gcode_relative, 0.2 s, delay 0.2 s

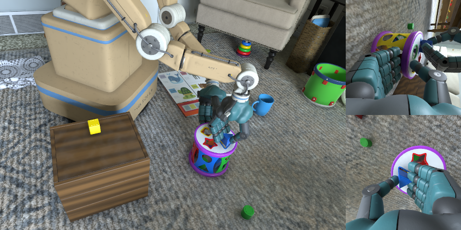R 720 -185 214, 5 -9 -99, -95 32 -7, 21, tips 0 -24 179, 43 23 183, 14 23 183, -14 23 183, -43 23 183. L 643 -83 159, 33 -80 -50, 19 -47 87, 25, tips 0 32 181, 43 -19 183, 14 -19 183, -14 -19 183, -43 -19 183. Camera 684 -883 882, -21 71 -67, 92 37 10

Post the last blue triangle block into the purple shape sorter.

T1 G91 G1 X-2.2 Y0.1 Z-2.0 A0.0 B0.0 C0.0 S6.5
T2 G91 G1 X0.0 Y0.0 Z0.0 A0.0 B0.0 C0.0 S10.7
